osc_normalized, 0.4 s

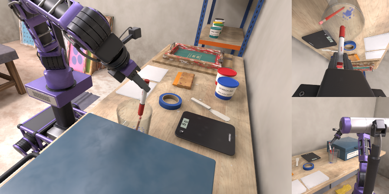R 584 -136 220, 27 57 -77, -90 44 1, 15. Camera 763 -552 493, -31 76 -57, 91 41 5

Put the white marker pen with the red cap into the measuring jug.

[-0.012, -0.021, -0.388, 0.000, 0.000, 0.000, 0.99]
